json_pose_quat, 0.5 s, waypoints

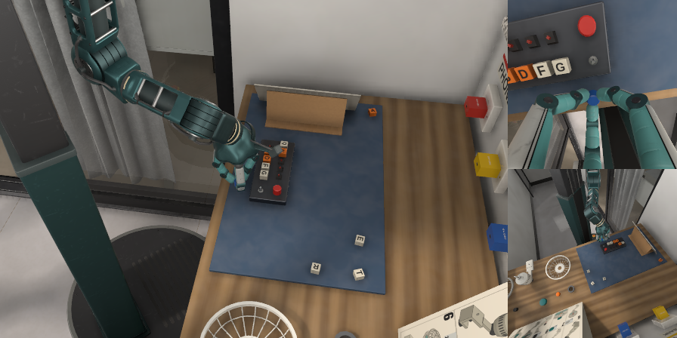R 238 -184 45, 2 -3 -100, -99 -15 -2, 14, tips 0 -14 152, 14 8 152, -14 8 152. Base. Camera -122 -846 932, 34 57 -75, 85 -53 -1
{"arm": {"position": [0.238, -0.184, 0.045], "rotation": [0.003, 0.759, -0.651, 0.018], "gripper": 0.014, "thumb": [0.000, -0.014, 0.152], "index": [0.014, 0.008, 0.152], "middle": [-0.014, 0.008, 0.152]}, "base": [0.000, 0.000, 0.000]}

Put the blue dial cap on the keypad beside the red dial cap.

{"arm": {"position": [0.270, -0.222, 0.077], "rotation": [0.010, 0.759, -0.648, 0.058], "gripper": 0.000, "thumb": [0.000, -0.006, 0.148], "index": [0.003, 0.002, 0.146], "middle": [-0.003, 0.002, 0.146]}}
